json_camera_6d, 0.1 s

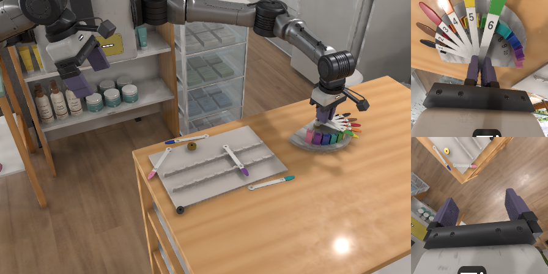R -241 -127 835, 34 74 58, -14 65 -75, 94. L 353 -64 1170, 3 72 69, -83 41 -39, 11. Base. Camera 768, 0 -77 -64
{"right": {"position": [-0.241, -0.127, 0.835], "rotation": [0.931, -0.173, -0.321, -0.136, 0.653, -0.745], "gripper": 0.094}, "left": {"position": [0.353, -0.064, 1.170], "rotation": [0.563, 0.560, -0.608, -0.825, 0.410, -0.388], "gripper": 0.011}, "base": [0.000, 0.000, 0.000]}

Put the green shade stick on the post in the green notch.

{"right": {"position": [-0.241, -0.127, 0.835], "rotation": [0.931, -0.173, -0.321, -0.136, 0.653, -0.745], "gripper": 0.094}, "left": {"position": [0.354, -0.059, 1.174], "rotation": [0.560, 0.593, -0.579, -0.828, 0.382, -0.410], "gripper": 0.000}, "base": [0.000, 0.000, 0.000]}
